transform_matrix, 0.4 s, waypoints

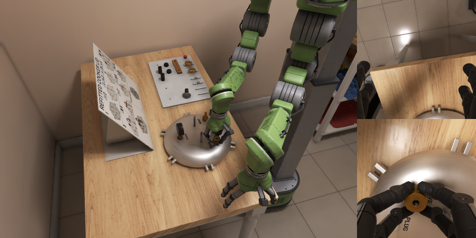R 369 228 841, 0 0 -100, 93 36 0, 4, tips 19 -11 145, 18 9 145, -18 10 145, -18 -10 145. L 356 552 938, 0 -1 -100, 100 -8 0, 126, tips 18 74 147, 18 -74 147, -18 -74 147, -18 74 147. Base. Camera 613 937 1730, -8 -69 -72, -99 15 -3
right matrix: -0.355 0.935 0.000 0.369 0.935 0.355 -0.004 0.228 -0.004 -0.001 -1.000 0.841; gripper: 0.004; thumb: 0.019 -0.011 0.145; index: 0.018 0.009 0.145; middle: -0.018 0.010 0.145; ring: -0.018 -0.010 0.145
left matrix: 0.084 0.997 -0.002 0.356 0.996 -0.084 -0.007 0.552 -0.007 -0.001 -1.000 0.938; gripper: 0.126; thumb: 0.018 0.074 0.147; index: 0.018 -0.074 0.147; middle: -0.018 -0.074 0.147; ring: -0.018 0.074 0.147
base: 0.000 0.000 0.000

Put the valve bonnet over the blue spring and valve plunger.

right matrix: -0.374 0.928 0.002 0.369 0.928 0.374 0.003 0.228 0.002 0.003 -1.000 0.841; gripper: 0.008; thumb: 0.018 -0.015 0.146; index: 0.018 0.014 0.146; middle: -0.018 0.014 0.146; ring: -0.018 -0.014 0.145
left matrix: 0.084 0.996 -0.002 0.356 0.996 -0.084 -0.006 0.552 -0.006 -0.001 -1.000 0.938
